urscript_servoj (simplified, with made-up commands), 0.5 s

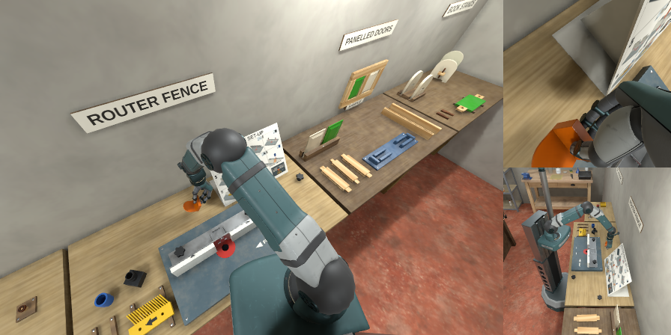R joints -33 57 86 42 97, 499 326 119, -33 50 -80, 31 -75 -59, 9, tips 14 32 124, 22 56 125, 4 55 125. Torso joints 830. Base. Camera 15 160 925, 62 -11 -78, -17 -99 0
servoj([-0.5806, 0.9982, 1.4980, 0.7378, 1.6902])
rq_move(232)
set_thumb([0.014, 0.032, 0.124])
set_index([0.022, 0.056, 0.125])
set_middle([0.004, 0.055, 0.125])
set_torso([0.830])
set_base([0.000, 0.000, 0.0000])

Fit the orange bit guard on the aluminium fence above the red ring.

servoj([-0.5645, 0.8664, 1.7188, 0.4243, 1.0510])
rq_move(255)
set_thumb([0.016, 0.047, 0.119])
set_index([0.021, 0.046, 0.121])
set_middle([0.004, 0.049, 0.122])
set_base([0.000, 0.000, 0.0006])
